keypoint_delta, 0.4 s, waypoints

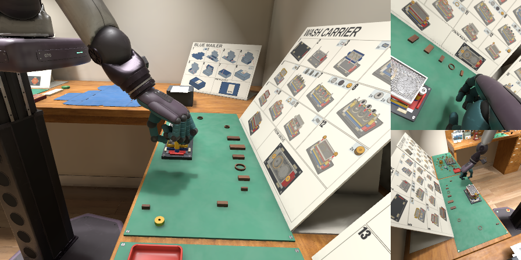R -46 234 454, 0 100 0, 100 0 -9, 11, tips 17 28 107, 17 66 108, 6 43 74, -10 40 67, -21 39 59. Base. Camera 1186, 1 39 92, 100 -3 0

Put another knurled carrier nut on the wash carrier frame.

R493538351505499497496499499t500500500i500500500m500500500r500500500l500500500 B500500500
